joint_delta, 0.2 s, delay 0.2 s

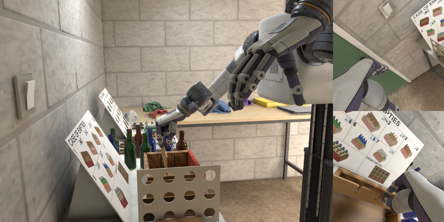R joints 33 32 -63 125 1 -101 74, 466 -117 151, 12 -7 -99, 97 -21 13, 0, tips 16 41 124, 18 54 126, 6 45 63, -10 43 56, -22 42 51. L joints 110 112 -85 134 -93 78 -157, 349 429 390, 0 0 -100, -100 0 0, 96, tips 15 12 123, 21 -106 124, 4 -106 125, -13 -107 122, -28 -104 102. Torso joints 797. Base. Camera 580 895 467, -12 -97 -19, -99 13 -2

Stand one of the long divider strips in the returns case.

R486514511503507529511500t503513495i501485494m500500500r500499500l501499500 L500500499499500499499500 B500500500
